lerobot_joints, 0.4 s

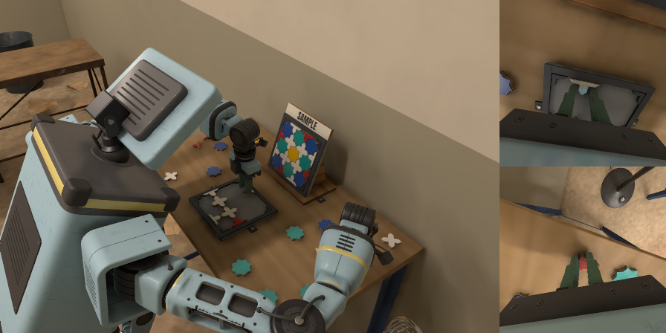R joints 112 61 -75 91 85 -96 87, 543 -405 23, 1 1 -100, -85 -53 -1, 15. L joints 130 16 -97 89 98 -85 72, 521 30 36, 0 0 -100, -1 -100 0, 26. Torso joints 343. Base. Camera -28 -806 878, 45 66 -60, 83 -56 0
{"right_j1.pos": 111.8, "right_j2.pos": 61.2, "right_j3.pos": -75.3, "right_j4.pos": 91.3, "right_j5.pos": 85.5, "right_j6.pos": -95.6, "right_j7.pos": 87.1, "right_grip.pos": 14, "left_j1.pos": 129.5, "left_j2.pos": 15.9, "left_j3.pos": -97.3, "left_j4.pos": 89.2, "left_j5.pos": 98.1, "left_j6.pos": -84.9, "left_j7.pos": 71.9, "left_grip.pos": 24, "t1.pos": 342.7, "forward.pos": 0.0, "left.pos": 0.0, "turn_left.pos": 0.0}

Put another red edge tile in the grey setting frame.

{"right_j1.pos": 115.6, "right_j2.pos": 59.6, "right_j3.pos": -76.1, "right_j4.pos": 97.3, "right_j5.pos": 88.4, "right_j6.pos": -99.0, "right_j7.pos": 88.3, "right_grip.pos": 9, "left_j1.pos": 131.0, "left_j2.pos": 23.1, "left_j3.pos": -97.0, "left_j4.pos": 91.7, "left_j5.pos": 98.9, "left_j6.pos": -86.4, "left_j7.pos": 58.3, "left_grip.pos": 25, "t1.pos": 343.7, "forward.pos": 0.0, "left.pos": 0.0, "turn_left.pos": 0.0}
